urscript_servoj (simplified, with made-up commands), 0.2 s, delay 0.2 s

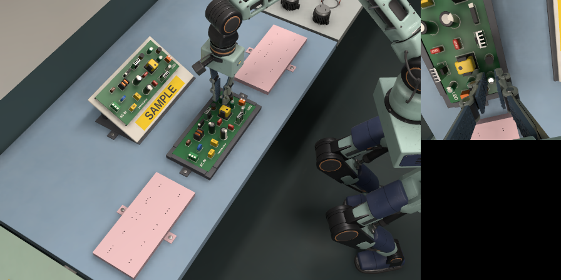R joints -137 -49 -108 85 -47 79 -25, 569 -5 43, 0 0 -100, 83 -55 0, 17. Torso joints 211. Base. Camera 634 950 1158, -2 -59 -81, -100 4 0
servoj([-2.3974, -0.8591, -1.8909, 1.4829, -0.8189, 1.3844, -0.4385])
rq_move(224)
set_torso([0.211])
set_base([0.000, 0.000, 0.0000])

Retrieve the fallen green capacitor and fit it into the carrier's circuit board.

servoj([-2.3979, -0.8218, -1.8550, 1.4169, -0.7840, 1.4660, -0.4662])
set_base([0.000, 0.000, -0.0003])
